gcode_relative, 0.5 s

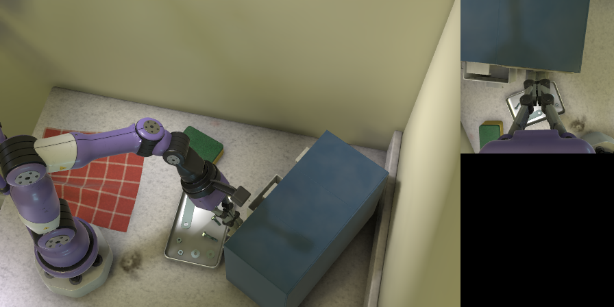R 282 -161 1080, 23 -46 -86, -89 -45 0, 0. Camera 40 -595 2280, 23 41 -88, 85 -52 -2

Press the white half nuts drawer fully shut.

G91 G1 X1.0 Y-3.0 Z0.9
